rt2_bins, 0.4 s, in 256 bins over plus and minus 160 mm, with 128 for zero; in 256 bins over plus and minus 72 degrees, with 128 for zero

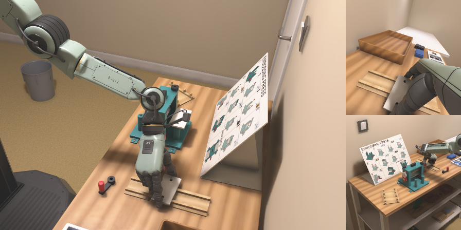R 762 -73 25, 34 -1 -94, -4 -100 0, 70, tips 20 -5 150, 20 116 151, 8 53 86, -13 48 76. Camera 938 -666 774, -22 76 -61, 95 31 5

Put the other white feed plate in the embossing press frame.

0 128 128 137 128 128 128 132 128 127 127 128 128 127 128 128 123 128 129 124
